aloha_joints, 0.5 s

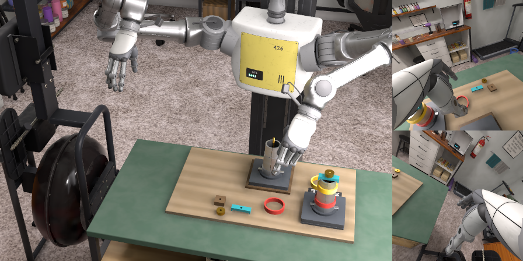R joints 75 75 -28 96 -102 99 -146, 594 -319 1121, 0 0 -100, 100 0 0, 104, tips 9 -10 133, 25 112 135, 7 113 135, -11 113 131. L joints 123 72 -120 113 79 -36 92, 703 213 1031, 7 -38 -92, -98 -19 0, 50, tips 11 -6 134, 16 -96 136, 7 -47 81, -11 -44 71. Torso joints 570. Base. Camera 1946 521 2029, -75 -33 -58, -40 92 -1
[2.138, 1.260, -2.088, 1.973, 1.385, -0.635, 1.606, 0.48, 0.011, -0.006, 0.134, 0.016, -0.096, 0.136, 0.007, -0.047, 0.081, -0.011, -0.044, 0.071, 1.303, 1.307, -0.486, 1.677, -1.778, 1.734, -2.554, 1.00, 0.009, -0.010, 0.133, 0.025, 0.112, 0.135, 0.007, 0.113, 0.135, -0.011, 0.113, 0.131, 0.570, 0.000, 0.000, 0.000]

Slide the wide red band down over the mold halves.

[1.835, 1.249, -2.041, 1.916, 1.022, -0.443, 1.817, 0.49, 0.011, -0.005, 0.134, 0.016, -0.097, 0.135, 0.007, -0.047, 0.081, -0.011, -0.044, 0.071, 1.303, 1.308, -0.485, 1.678, -1.776, 1.735, -2.553, 1.00, 0.009, -0.010, 0.133, 0.025, 0.112, 0.135, 0.007, 0.113, 0.135, -0.011, 0.113, 0.131, 0.570, 0.000, 0.000, 0.000]
